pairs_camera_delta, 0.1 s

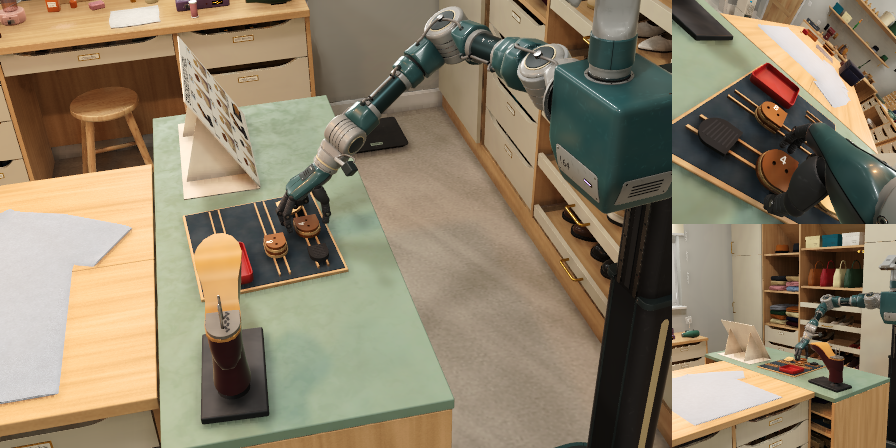R -67 -4 1975, 5 84 54, -97 18 -18, 69, tips 14 3 124, 24 88 125, 6 87 125, -10 42 58, -22 40 54. Base. Camera 1129, -6 -83 -56

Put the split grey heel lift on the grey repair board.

position x=-3 y=-28 z=-31 rotation rx=-0.1 ry=+0.0 rz=+0.1 grip=+1 thumb thumb_x=+1 thumb_y=+1 thumb_z=+0 index index_x=-1 index_y=+1 index_z=+0 middle middle_x=+0 middle_y=+1 middle_z=+0 ring ring_x=+0 ring_y=-1 ring_z=+4 little little_x=+1 little_y=-1 little_z=+5 | base forward=+0 left=+0 turn_left=+0.0
